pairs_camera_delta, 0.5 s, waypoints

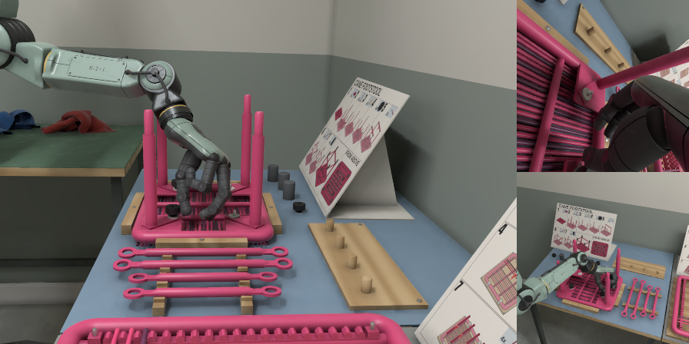R -116 68 934, -19 97 -13, 92 13 -36, 28, tips 27 35 148, 31 82 150, 8 82 150, -13 49 79. Base. Camera 372, 3 -96 -27

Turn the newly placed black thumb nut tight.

position x=-31 y=-1 z=-1 rotation rx=-0.1 ry=-0.3 rz=-0.2 grip=+2 thumb thumb_x=-11 thumb_y=-3 thumb_z=+1 index index_x=+0 index_y=-1 index_z=+0 middle middle_x=+0 middle_y=+0 middle_z=+0 ring ring_x=+0 ring_y=+0 ring_z=+0 | base forward=+0 left=+0 turn_left=-0.1
